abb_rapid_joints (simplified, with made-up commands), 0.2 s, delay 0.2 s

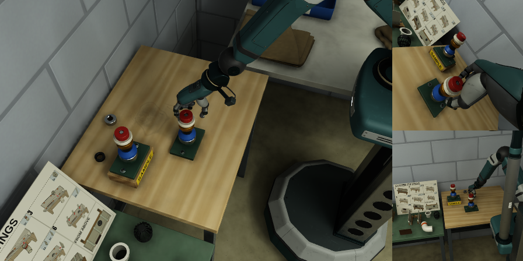R joints -24 39 109 -5 0, 583 248 159, 0 0 -100, 91 40 0, 36, tips 15 14 124, 14 87 125, 7 43 74. Torso joints 721. Camera 299 850 1031, 23 -52 -82, -92 -39 -2
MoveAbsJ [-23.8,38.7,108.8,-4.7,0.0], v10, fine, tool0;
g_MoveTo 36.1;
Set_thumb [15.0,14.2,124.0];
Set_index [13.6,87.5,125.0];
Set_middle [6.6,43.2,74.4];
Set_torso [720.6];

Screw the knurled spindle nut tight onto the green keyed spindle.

MoveAbsJ [-22.1,37.6,111.0,-5.8,0.3], v100, fine, tool0;
g_MoveTo 27.0;
Set_thumb [15.0,15.1,124.0];
Set_index [14.6,69.0,124.2];
Set_middle [6.5,43.5,74.0];
